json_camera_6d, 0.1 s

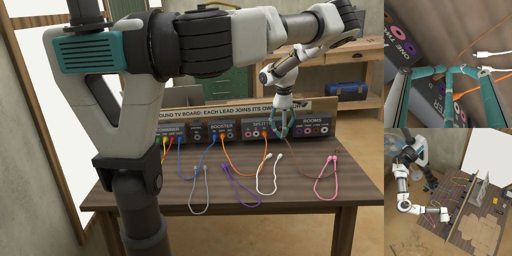R 389 33 1208, 13 85 51, -92 30 -27, 2, tips 0 -10 198, 5 4 200, -3 5 198. Base. Camera 616, -11 -91 -40
{"arm": {"position": [0.389, 0.033, 1.208], "rotation": [0.380, 0.429, -0.820, -0.916, 0.299, -0.268], "gripper": 0.002, "thumb": [0.000, -0.010, 0.198], "index": [0.005, 0.004, 0.200], "middle": [-0.003, 0.005, 0.198]}, "base": [0.000, 0.000, 0.000]}

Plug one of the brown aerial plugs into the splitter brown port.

{"arm": {"position": [0.386, 0.021, 1.224], "rotation": [0.388, 0.437, -0.812, -0.913, 0.306, -0.272], "gripper": 0.010, "thumb": [0.000, 0.003, 0.193], "index": [-0.015, -0.009, 0.190], "middle": [0.013, -0.007, 0.190]}, "base": [0.000, 0.000, 0.001]}
